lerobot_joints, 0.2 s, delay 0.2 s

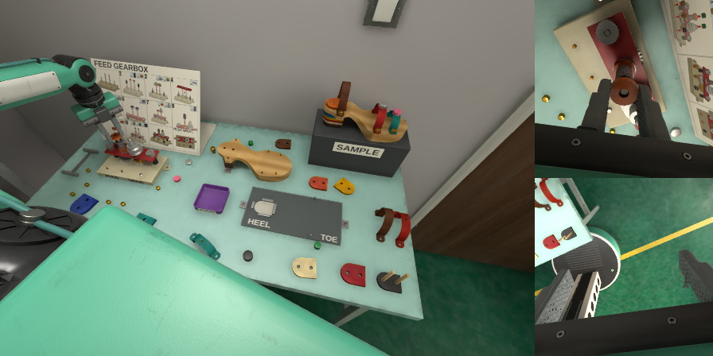R joints 147 61 -120 97 -62 108 -146, 495 -412 522, 0 0 -100, 0 -100 0, 110. L joints 46 93 -63 83 94 -74 62, 420 735 134, 0 0 -100, 95 -31 0, 27. Torso joints 675. Base. Head 27 52. Camera 121 35 659, 55 28 -79, 46 -89 0
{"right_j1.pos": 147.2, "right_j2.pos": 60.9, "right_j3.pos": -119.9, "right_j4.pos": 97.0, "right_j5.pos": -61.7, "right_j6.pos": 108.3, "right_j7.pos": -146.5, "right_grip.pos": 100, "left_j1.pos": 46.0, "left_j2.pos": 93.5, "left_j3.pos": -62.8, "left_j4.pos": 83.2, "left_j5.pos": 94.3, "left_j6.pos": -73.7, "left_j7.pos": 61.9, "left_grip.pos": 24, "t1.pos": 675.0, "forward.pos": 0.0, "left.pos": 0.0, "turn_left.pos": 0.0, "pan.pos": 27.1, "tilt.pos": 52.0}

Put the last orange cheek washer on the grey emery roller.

{"right_j1.pos": 147.2, "right_j2.pos": 60.9, "right_j3.pos": -119.9, "right_j4.pos": 97.0, "right_j5.pos": -61.7, "right_j6.pos": 108.3, "right_j7.pos": -146.5, "right_grip.pos": 100, "left_j1.pos": 45.1, "left_j2.pos": 92.9, "left_j3.pos": -63.6, "left_j4.pos": 82.7, "left_j5.pos": 94.4, "left_j6.pos": -72.0, "left_j7.pos": 61.8, "left_grip.pos": 0, "t1.pos": 675.0, "forward.pos": -0.1, "left.pos": -0.1, "turn_left.pos": 0.0, "pan.pos": 27.0, "tilt.pos": 52.0}
